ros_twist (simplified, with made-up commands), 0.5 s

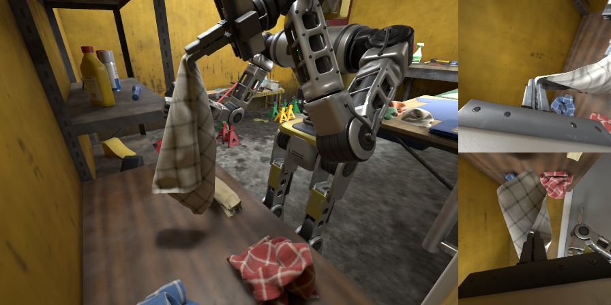R 495 -3 1062, 19 95 -25, -95 11 -29, 2. L 520 127 1251, 87 -21 -44, -47 -7 -88, 2. Base. Camera 686 518 1269, -45 -76 -46, -85 52 -2

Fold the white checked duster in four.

right_twist: {linear: {x: -0.004, y: -0.090, z: 0.052}, angular: {x: -0.22, y: -0.36, z: -0.45}}
right_gripper: {position: 0.000}
left_twist: {linear: {x: -0.012, y: -0.021, z: -0.016}, angular: {x: -0.02, y: -0.08, z: 0.00}}
left_gripper: {position: 0.003}
cmd_vel: {linear: {x: 0.000, y: 0.000}, angular: {z: 0.000}}
